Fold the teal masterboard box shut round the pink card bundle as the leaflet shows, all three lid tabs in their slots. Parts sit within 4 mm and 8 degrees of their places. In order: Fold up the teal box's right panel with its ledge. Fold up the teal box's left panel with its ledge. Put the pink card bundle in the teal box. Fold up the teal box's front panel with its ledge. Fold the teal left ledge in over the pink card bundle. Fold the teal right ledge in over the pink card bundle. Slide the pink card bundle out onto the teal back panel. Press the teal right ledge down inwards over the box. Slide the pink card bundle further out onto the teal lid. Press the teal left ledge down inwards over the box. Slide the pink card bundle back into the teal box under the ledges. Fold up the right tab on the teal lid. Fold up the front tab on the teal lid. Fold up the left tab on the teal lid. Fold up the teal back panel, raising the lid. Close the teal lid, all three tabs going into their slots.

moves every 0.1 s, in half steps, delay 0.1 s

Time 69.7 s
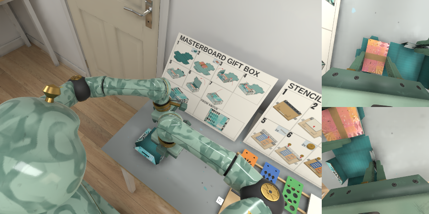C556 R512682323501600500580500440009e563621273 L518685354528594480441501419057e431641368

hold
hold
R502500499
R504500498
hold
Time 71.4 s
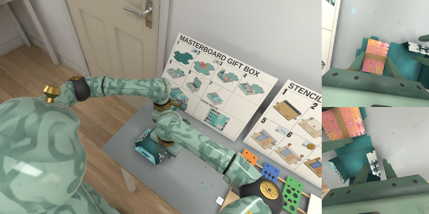C556 R511682324501600501580500440042e563620274 L518685354528594480441501419057e431641368

R489494505505500502489
R477488507513500505500
R471492509516500507500e501518497
R474502511516500507500
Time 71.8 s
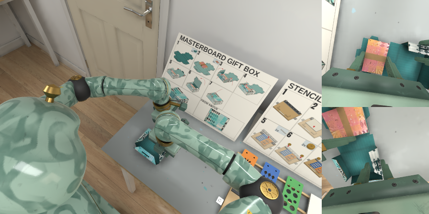C556 R509680325499600505580504440031e563620274 L518685354528594480441501419057e431641368

R477510512513500505500
R481514508510500504500
R488516507
R493516505503498501500
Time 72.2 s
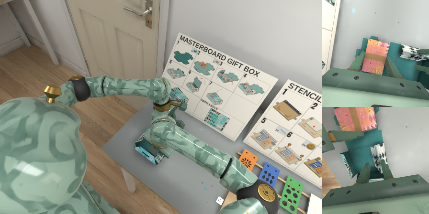C556 R504682327495599514580512441031e563625274 L518685354528594480441501419057e431641368

R497512503
R499506503
hold
hold
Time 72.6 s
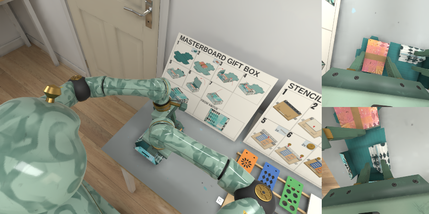C556 R503684328495599515580513442031e562627274 L518685354528594480441501419057e431641368

hold
hold
R500502500
hold
hold
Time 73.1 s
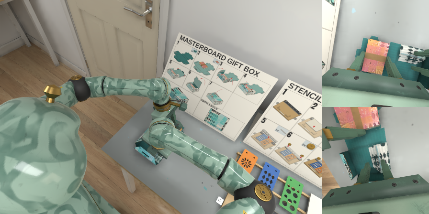C556 R503684328495599515580513442031e562627274 L518685354528594480441501419057e431641368

hold
R500498500500500500504
R506490498498502501500
R514478497494502500500
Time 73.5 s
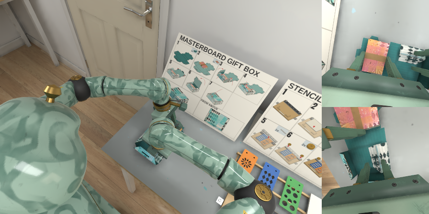C556 R503684327495599515580513442035e562627274 L518685354528594480441501419057e431641368

R521470494488500498500
R527464491485500495496
R528462489484500493500
R526462489484500493492
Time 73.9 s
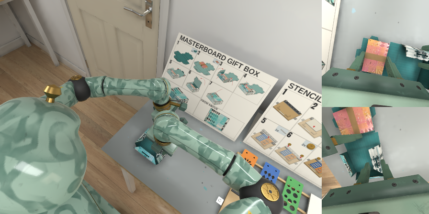C556 R507677326497600507580507440031e563621274 L518685354528594480441501419057e431641368

R524476490489500494500
R520492490494500496500
R512500493
R506500498
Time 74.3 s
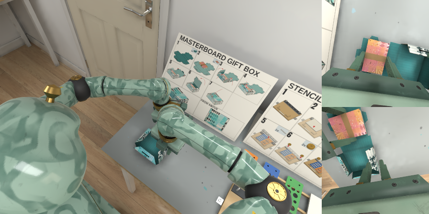C556 R512673323500600501580500440023e564614273 L518685354528594480441501419057e431641368

hold
hold
R497510503
R495520504
R495524504
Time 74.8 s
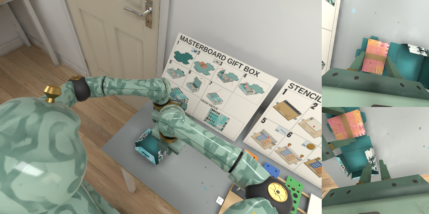C556 R512674323500600500580500440023e564615273 L518685354528594480441501419057e431641368

R495522504
R497520503
R499518503500500500497
R498516501
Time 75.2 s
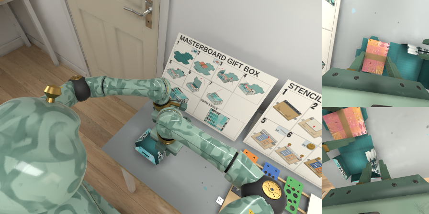C556 R511679324500600500580500440023e563618274 L518685354528594480441501419057e431641368

R498514501
R502514499
R504512498
R506508498500500500493
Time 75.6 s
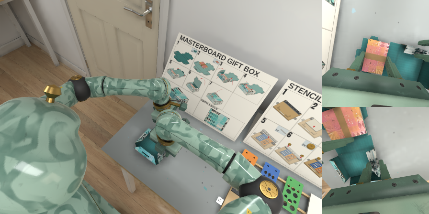C556 R511682324500600500580500440020e563620274 L518685354528594480441501419057e431641368

R506502498500500500489
R507500495
R505500496
R504500498500500500497
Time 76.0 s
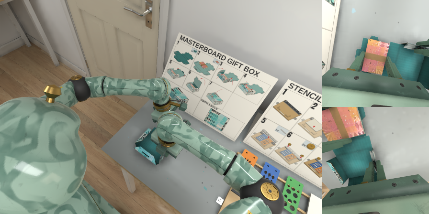C556 R512682323500600500580500440009e564620273 L518685354528594480441501419057e431641368

hold
R502500499499500498506
hold
R497500503e497508503
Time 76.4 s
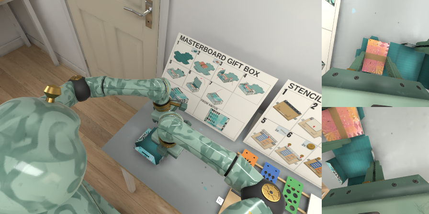C556 R512682323500600500580500440005e564620273 L518685354529594480441501419057e431641368

R493502505500500500505e494508507
R493502505
R497500503500500500509
R497498503
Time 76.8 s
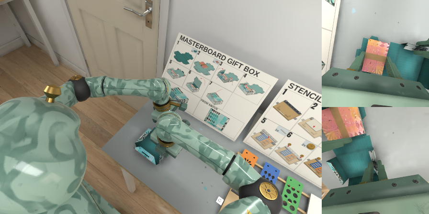C556 R511683324501600500580500440014e563621274 L518685354529594480441501419057e431641368

R496498506500500500515
R496496506
R497496503
hold
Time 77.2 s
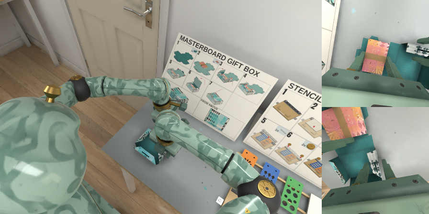C556 R510682325501600500580499440038e562621275 L518685354529594480441501419057e431641368

hold
R500500500
hold
hold
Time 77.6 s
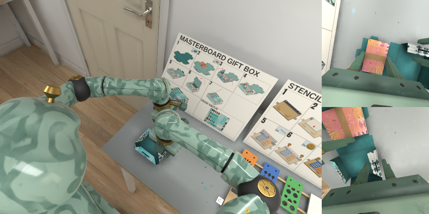C556 R510682325501600500580500440038e562621275 L518685354529594480441501419057e431641368

R500484500
R499466503502500499503
R492456507510500494500
R483458516518500486500
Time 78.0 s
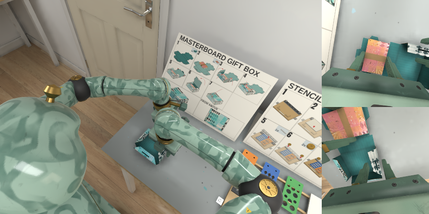C556 R510678325501600501580500440041e562618275 L518685354529594480441501419057e430641368

R467470524523500482500
R456486531523500482500
R451496533515500489500e458494545
R451500533e455502544
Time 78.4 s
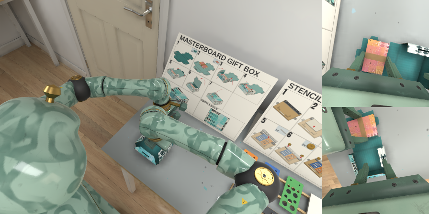C556 R504672330513598516580499440041e557611282 L518685354529594480441501419057e431641368

R451500533e456504540
R453504534
R462520528
R473536519500500500496
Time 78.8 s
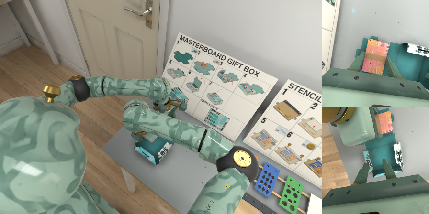C556 R492673337514597518580499440041e546612292 L518685354529594480441501419057e431641368

R490536508
R504528498499500498495
R514516492498502494500
R518508486495502493500
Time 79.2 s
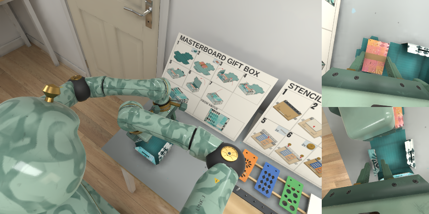C556 R490679339515597517580498440032e544616293 L518685354529594480441501419057e431641368

R520502485493502492500
R522504485492502490500
R518510486494504490500
R515514489494504491500
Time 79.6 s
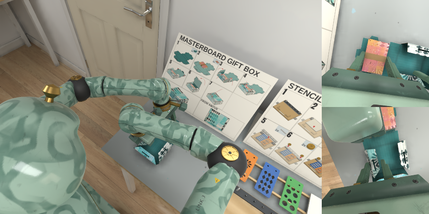C556 R494680336521597513578491439032e544614293 L518685354529594480441501419057e430641368

R511516491
R509516494
R505512496
R504506498
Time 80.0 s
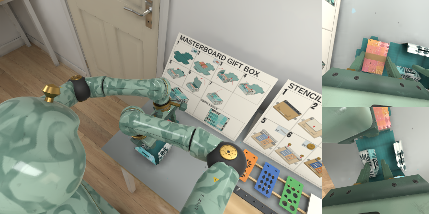C556 R497683334525596510577487437032e544614293 L518685354529594480441501419057e431641368

hold
hold
hold
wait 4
R500498500500500500503
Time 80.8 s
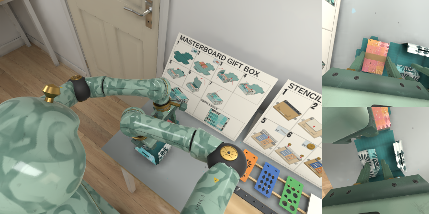C556 R497684334525596510577487438032e544615293 L518685354529594480441501419057e431641368

R495488504
R490478508502498504500
R484470513505496507500
R479466517506496510496e502496499
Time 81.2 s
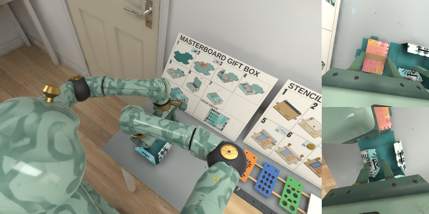C556 R496681335523597511578488438035e544613293 L518685354529594480441501419057e430641368

R477462518509498511500e502496499
R479462517509498511492
R481474516506498509500
R484492513502498506500
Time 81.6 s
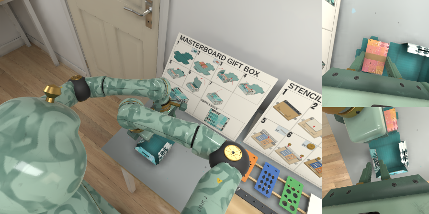C556 R491673338516597517579498439023e545612293 L518685354529594480441501419057e431641368

R490500508
hold
hold
hold
R502512499
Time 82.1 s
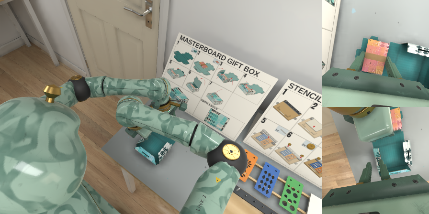C556 R489673340514597518580500440023e544612293 L518685354529594480441501419057e430641368

R505522496
R507524495
R505522496
R503520497
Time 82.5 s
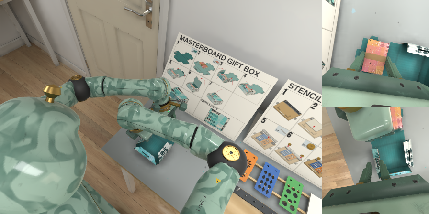C556 R490676339514597518580499440023e545615293 L518685354529594480441501419057e430641368

R504518498500498500497
R504516498
R504516498500500500500
R500514500
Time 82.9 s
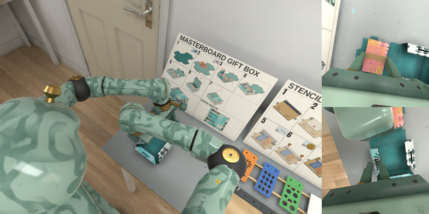C556 R491680339514597518580499440020e545617292 L518685354529594480441501419057e430641368

R497512503500500500493
R495506504
R497502503500500500496
R495500504
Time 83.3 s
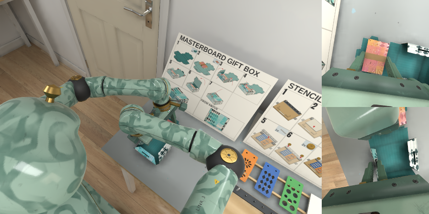C556 R490682339514597518580499440008e544618293 L518685354529594480441501419057e430641368

R495500504
hold
hold
hold
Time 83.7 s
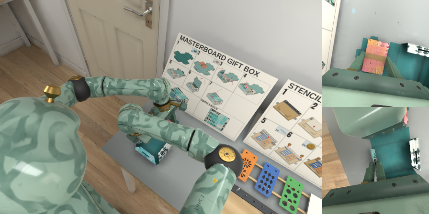C556 R490682339514597518580499440008e544618293 L518685354529594480441501419057e430641368

hold
R504500498
R507500495500500500505
R507502495
R506500498500500500509
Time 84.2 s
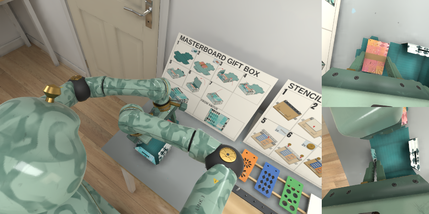C556 R490682339514597518580499440013e544618293 L518685354529594480441501419057e430641368

R504500498
R506498498500500500516
R504498498
R504496498
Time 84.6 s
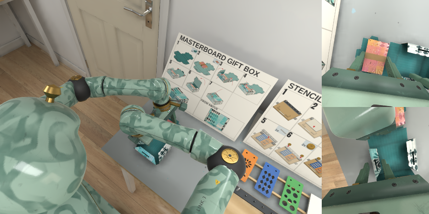C556 R491682338514597518580499440038e545618292 L518685354529594480441501419057e430641368

hold
hold
R500500500
hold
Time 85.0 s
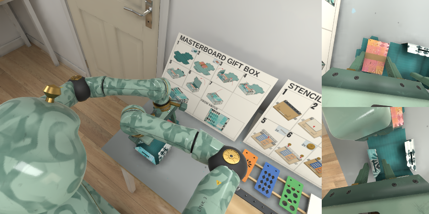C556 R492681338514597518580499440038e546617292 L518685354529594480441501419057e430641368

hold
R493500505
R487500510e488508507
R487500510
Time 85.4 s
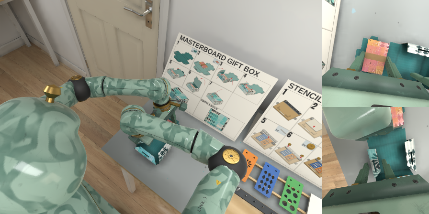C556 R491681339514597518580499440038e544618293 L518685354529594480441501419057e430641368

R494500507
hold
hold
hold
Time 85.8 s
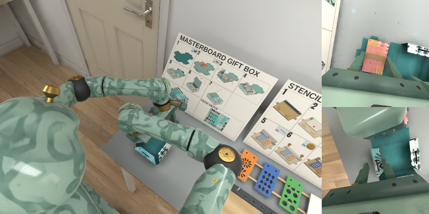C556 R489681340514597518580499440038e543618293 L518685354529594480441501419057e430641368

R498500501
hold
hold
hold
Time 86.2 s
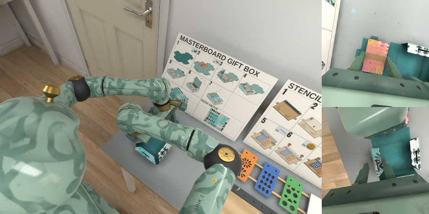C556 R489681340514597518580499440038e543618294 L518685354529594480441501419057e430641368

R507498495
R513496490
hold
R506500498
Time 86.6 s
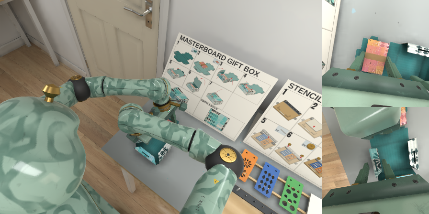C556 R490681339514597518580499440038e545618293 L518685354529594480441501419057e430641368

hold
hold
R507500495
R513498490
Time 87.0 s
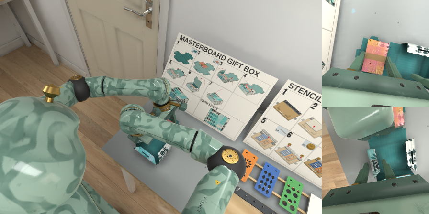C556 R491681338514597518580499440038e545618292 L518685354529594480441501419057e430641368

R512498493
R506498498
R497496503
R491492506
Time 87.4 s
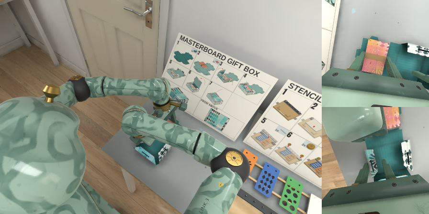C556 R493680337514597518580499440038e547617291 L518685354529594480441501419057e430641368

R493494505
hold
R501500502
hold
R499500503
